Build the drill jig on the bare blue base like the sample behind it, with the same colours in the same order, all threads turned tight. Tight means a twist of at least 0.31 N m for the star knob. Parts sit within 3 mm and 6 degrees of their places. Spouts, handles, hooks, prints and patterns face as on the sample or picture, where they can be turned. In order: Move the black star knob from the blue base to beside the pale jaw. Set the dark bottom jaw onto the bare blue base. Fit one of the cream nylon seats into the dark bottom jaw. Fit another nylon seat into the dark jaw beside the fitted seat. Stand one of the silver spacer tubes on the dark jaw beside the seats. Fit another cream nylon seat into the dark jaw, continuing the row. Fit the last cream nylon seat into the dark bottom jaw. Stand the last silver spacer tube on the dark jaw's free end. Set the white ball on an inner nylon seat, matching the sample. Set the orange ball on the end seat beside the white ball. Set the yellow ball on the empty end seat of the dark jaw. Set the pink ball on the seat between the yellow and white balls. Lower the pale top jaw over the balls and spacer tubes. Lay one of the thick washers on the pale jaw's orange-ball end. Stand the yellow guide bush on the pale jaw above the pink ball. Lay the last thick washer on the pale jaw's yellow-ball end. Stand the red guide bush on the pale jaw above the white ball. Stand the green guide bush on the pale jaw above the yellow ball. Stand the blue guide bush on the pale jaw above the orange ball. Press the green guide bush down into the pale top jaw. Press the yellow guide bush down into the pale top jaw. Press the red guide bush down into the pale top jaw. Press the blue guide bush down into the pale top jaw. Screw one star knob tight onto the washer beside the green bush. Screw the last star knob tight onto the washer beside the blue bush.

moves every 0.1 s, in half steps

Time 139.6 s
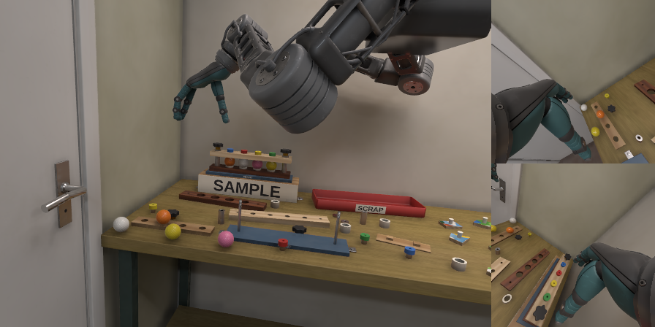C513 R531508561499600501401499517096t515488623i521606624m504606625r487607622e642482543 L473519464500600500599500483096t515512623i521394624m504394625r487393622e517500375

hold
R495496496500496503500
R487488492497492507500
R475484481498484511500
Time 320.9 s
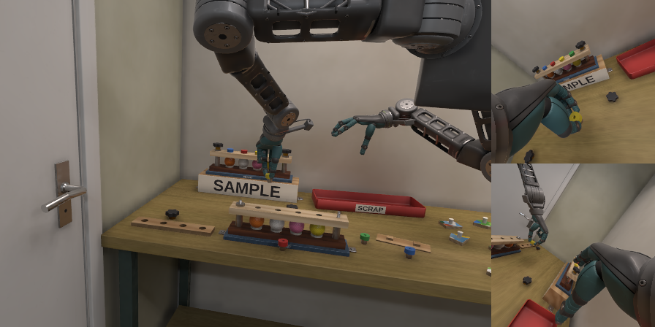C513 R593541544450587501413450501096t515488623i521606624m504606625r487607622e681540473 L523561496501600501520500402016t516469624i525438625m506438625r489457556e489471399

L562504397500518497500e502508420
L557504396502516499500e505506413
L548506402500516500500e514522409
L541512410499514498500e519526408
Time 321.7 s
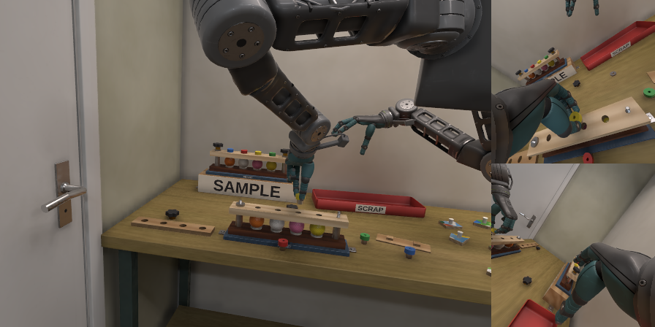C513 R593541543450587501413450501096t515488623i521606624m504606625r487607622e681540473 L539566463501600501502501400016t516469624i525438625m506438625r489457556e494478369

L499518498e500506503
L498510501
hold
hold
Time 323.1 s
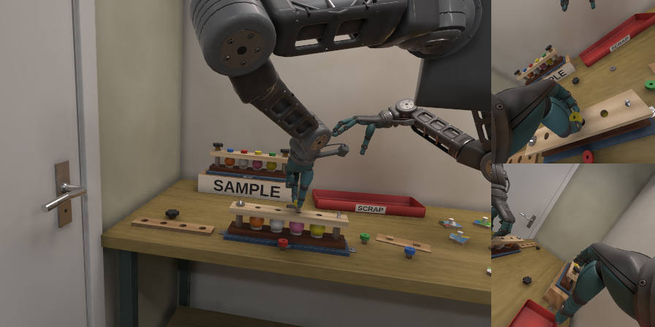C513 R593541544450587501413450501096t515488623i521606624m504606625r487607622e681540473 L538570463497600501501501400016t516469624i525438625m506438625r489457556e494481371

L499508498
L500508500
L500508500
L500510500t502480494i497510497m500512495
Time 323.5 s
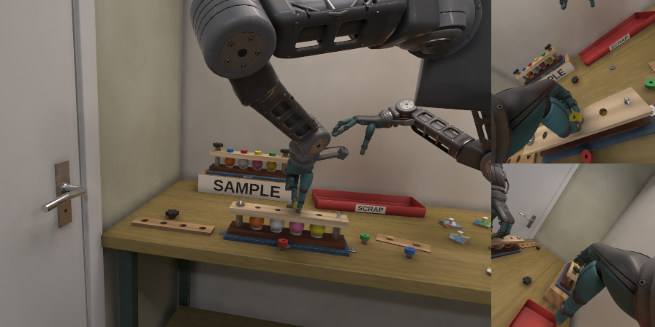C513 R593541544450587501413450501096t515488623i521606624m504606625r487607622e681540473 L538572463497600501501501400016t516469624i525438625m506438625r489457556e494482371

L500512500
L500512500
L502498499
Lt501478493m499510496
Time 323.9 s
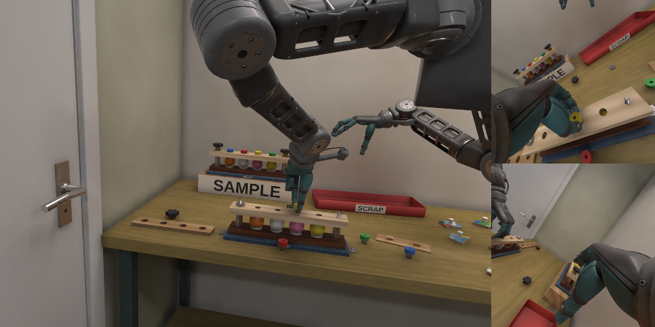C513 R593541544450587501413450501096t515488623i521606624m504606625r487607622e681540473 L538572463497600501501501400016t516470624i523438625m507439625r489457556e494482371

hold
hold
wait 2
L500496500
L500492500
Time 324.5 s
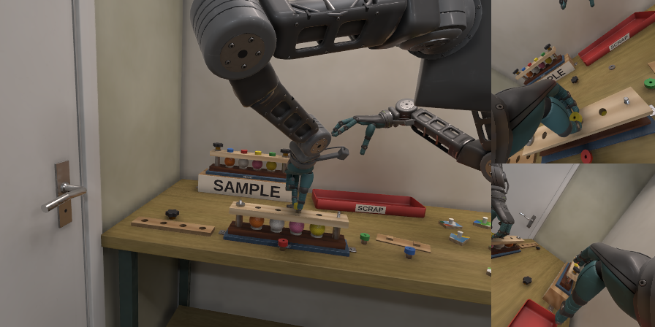C513 R593541544450587501413450501096t515488623i521606624m504606625r487607622e681540473 L538572463497600501501501400016t516469624i523438625m506438625r489457556e494482371

L498488501
L497488502
hold
hold
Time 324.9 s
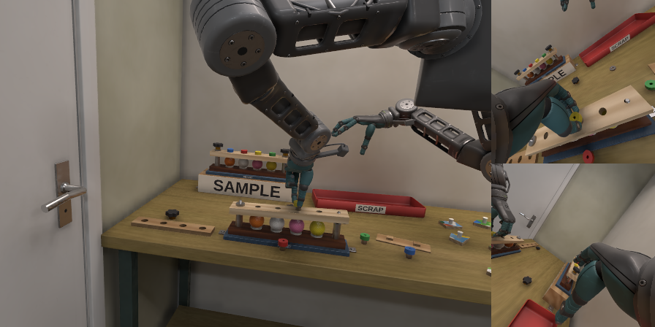C513 R593541543450587501413450501096t515488623i521606624m504606625r487607622e681540473 L538570463497600501501501400016t516469624i523438625m506438625r489457556e494481371

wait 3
L500500500500500503500
L503500500500500510500
L504502502499500513500
L504504502
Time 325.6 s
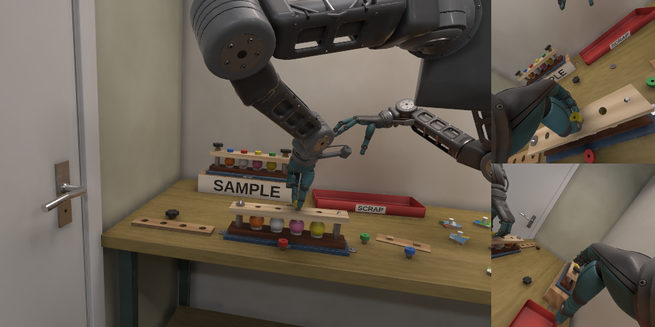C513 R593541543450587501413450501096t515488623i521606624m504606625r487607622e681540473 L538571463492600500501500400016t516469624i523438625m506438626r489457556e494482372

L501506502
L500508500t500479492m500511494
L500508500
L498508501
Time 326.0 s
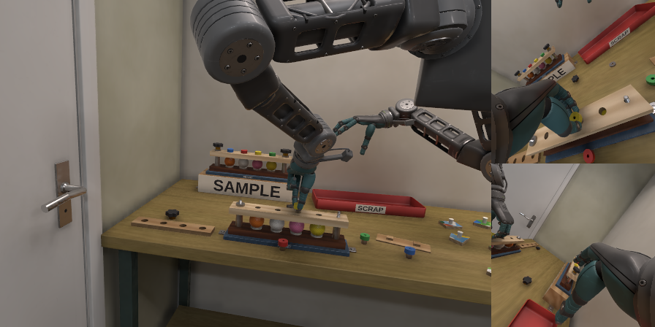C513 R593541544450587501413450501096t515488623i521606624m504606625r487607622e681540473 L538572464491600500501500400016t516469624i523438625m507438625r489457556e494483373

L498510501
L500512500
L500498500
hold
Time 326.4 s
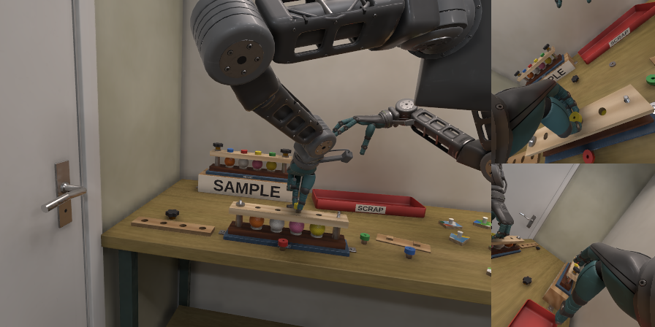C513 R593541544450587501413450501096t515488623i521606624m504606625r487607622e681540473 L538572464491600500501500400016t516470624i523438625m507439625r489457556e494484373

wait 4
Lt500489497i499505498m500505498
Lt500501500i500501500m500501500
Lt500502500i500498500m500498500
Lt500504500i500496500m500496500
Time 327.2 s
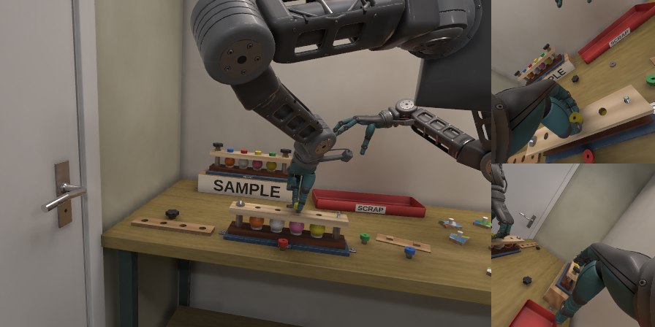C513 R593541544450587501413450501096t515488623i521606624m504606625r487607622e681540473 L538572464491600500501500400020t516472624i524437625m507437625r489457556e494484373

Lt500507500i500492500m500491500r500501502
Lt499506500i500493500m500492500r500501505
Lr500501506
Lt500501500r501501506
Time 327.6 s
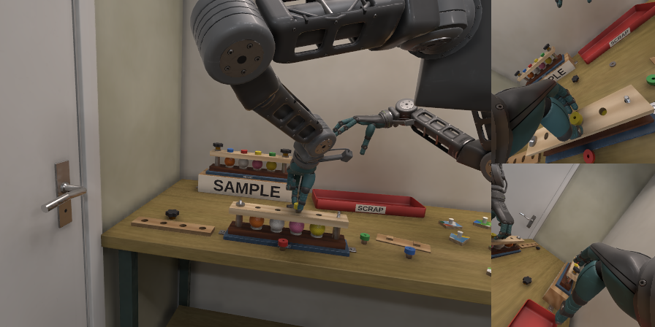C513 R593541544450587501413450501096t515488623i521606624m504606625r487607622e681540473 L538572464491600500501500400034t515478624i524429625m507429625r489458560e494484373

Lr501501505
L500498500
L500492500r500501502
L498478501
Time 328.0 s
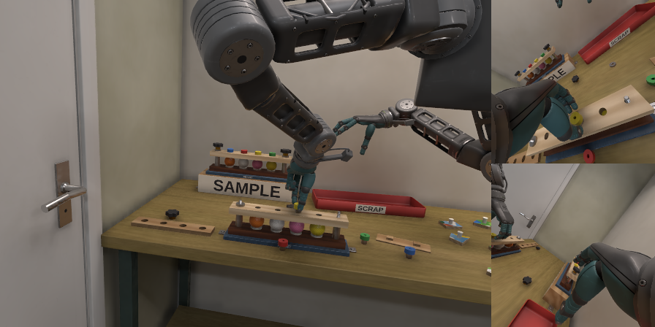C513 R593541544450587501413450501096t515488623i521606624m504606625r487607622e681540473 L538572464491600500501500400035t515478624i524429625m507428625r490460565e494483373

L498464501r500500501
L500452500
L500452500
L500458500
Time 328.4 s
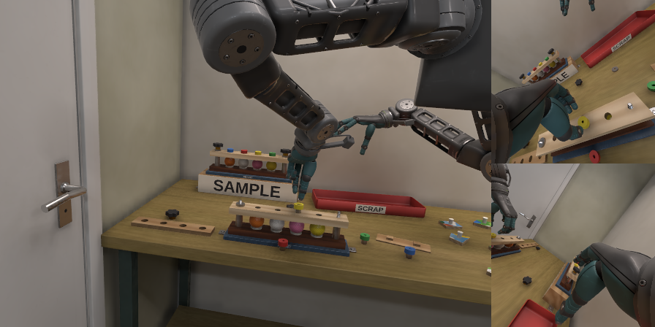C513 R593541544450587501413450501096t515488623i521606624m504606625r487607622e681540473 L538564464491600500501500400035t515478624i524429625m507428625r490460566e494479370

L500470500
hold
hold
hold
B499499500
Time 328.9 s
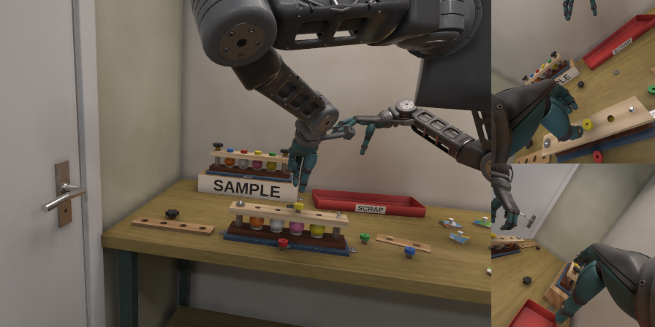C513 R593541544450587501413450501096t515488623i521606624m504606625r487607622e681540473 L538559464491600500501500400035t515478624i524428625m507428625r490460566e494478369

L500500500 B492495500
B479488500
B465480500
B459476500
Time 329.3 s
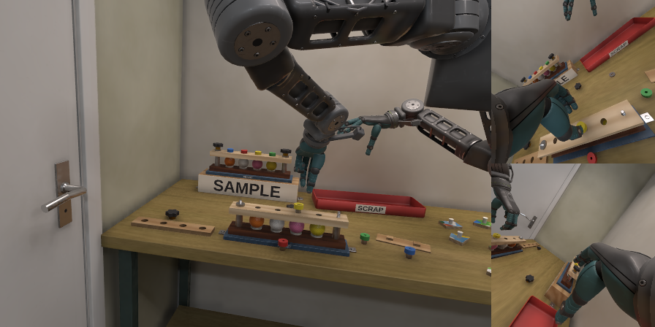C513 R600541542450587501413450501096t515488623i521606624m504606625r487607622e688540472 L545559462491600500501500400035t515478624i524428625m507428625r490460566e502478367

B463478500
B476486500
hold
hold
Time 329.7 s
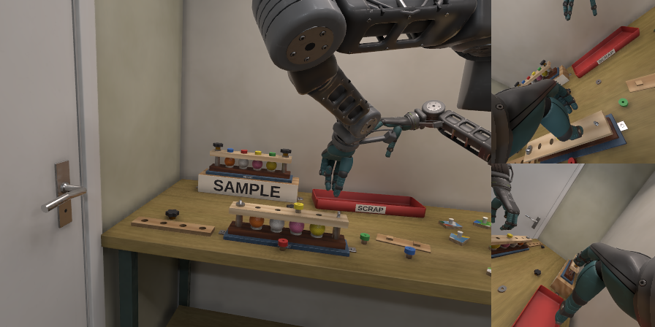C513 R614541540450587501413450501096t515488623i521606624m504606625r487607622e701540469 L559560460491600500501500400035t515478624i524429625m507428625r490460566e514478365

hold
hold
hold
hold
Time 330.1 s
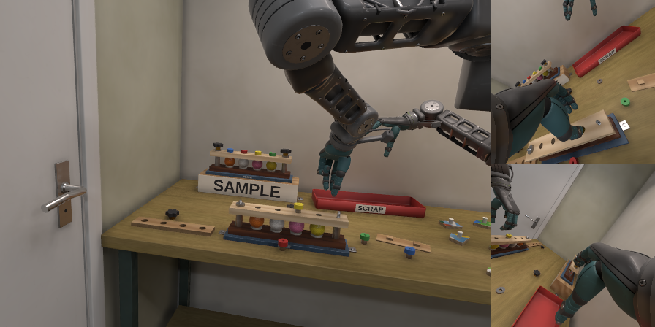C513 R612541540450587501413450501096t515488623i521606624m504606625r487607622e700540470 L558559460491600500501500400035t515478624i524428625m507428625r490460566e514478365

hold
hold
hold
Lt500503501i500496501m499503499
Lt500512502i498485502m498516489
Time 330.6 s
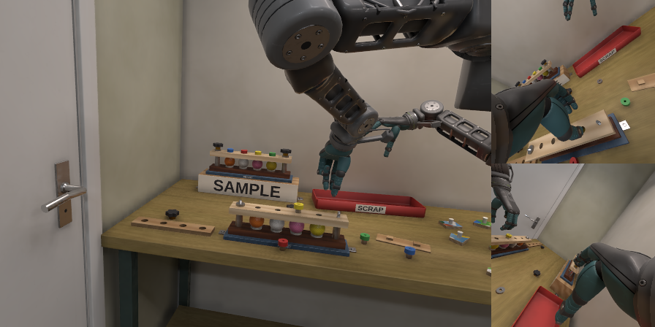C513 R612541540450587501413450501096t515488623i521606624m504606625r487607622e700540470 L558559460491600500501500400037t515480625i524426626m506430624r490460566e514478365

Lt500524501i496476501m499526471
Lt500528498i495473498m500523461
Lt500522497i494481497m501511464
Li495491497m501502479
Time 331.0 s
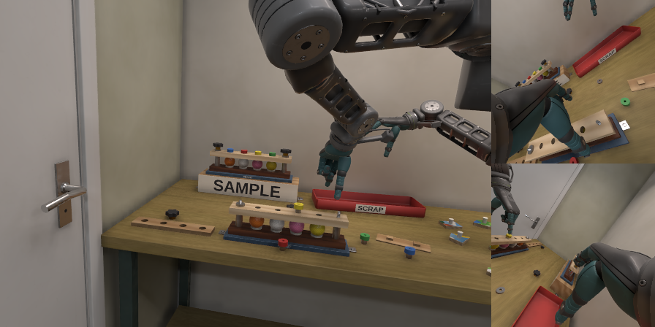C513 R613541540450587501413450501096t515488623i521606624m504606625r487607622e700540470 L558559460491600500501500400066t515508624i518397625m506457584r490460566e514478365

hold
Lm500500497
Li500497499m500500499
B493496495
B480488486
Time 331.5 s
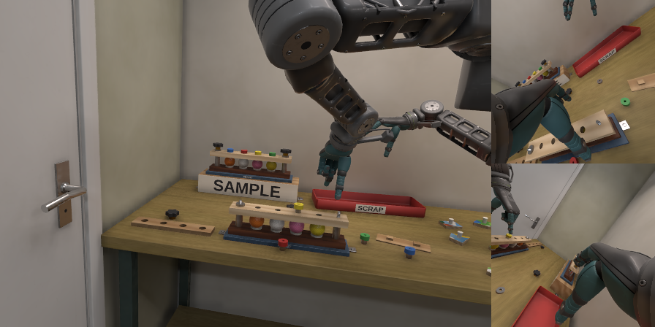C513 R613541540450587501413450502096t515488623i521606624m504606625r487607622e701540469 L558559460491600500501500400071t515512623i515396624m506456574r490460566e514478366

B466480476
B457474470
B457473469
B465476474
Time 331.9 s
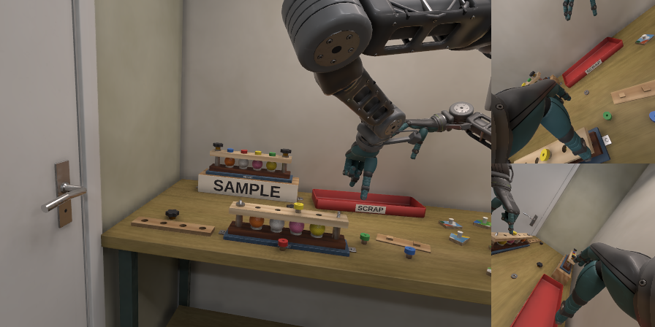C513 R639541538451587505414450508096t515488623i521606624m504606625r487607622e721540462 L578560463492600501493500400072t515512623i515395624m506456574r490460566e527478372

B478485483
hold
hold
hold
